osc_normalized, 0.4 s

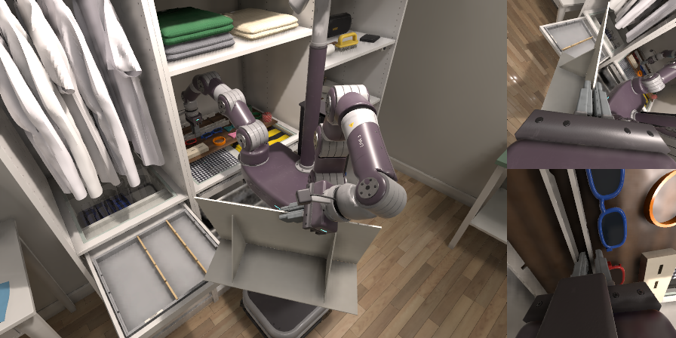R 58 -709 95, 0 1 -100, 0 100 1, 17. L 328 283 462, 23 -72 -65, -70 -59 40, 7. Base. Camera 653 598 959, -47 -62 -63, -78 62 -4

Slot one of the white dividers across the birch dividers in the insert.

[0.003, -0.001, -0.007, 0.007, -0.002, 0.003, 0.64, 0.001, -0.002, 0.000, 0.000, 0.000, 0.000, 1.00, 0.000, 0.000, 0.000]
